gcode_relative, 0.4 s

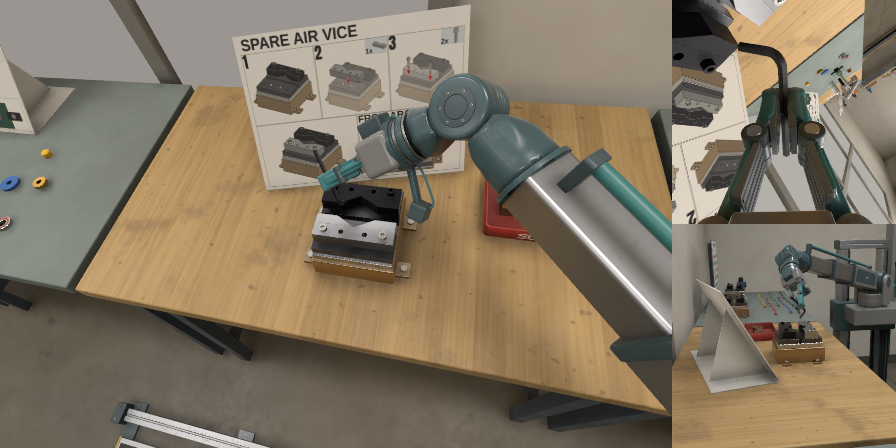R 758 -516 189, 78 6 -62, 34 79 50, 5. Base. Camera 610 -182 638, 23 -48 -84, -96 -24 -12

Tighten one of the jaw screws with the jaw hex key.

G91 G1 X10.0 Y0.0 Z-15.8 A30.2 B1.7 C-19.3 S0.0
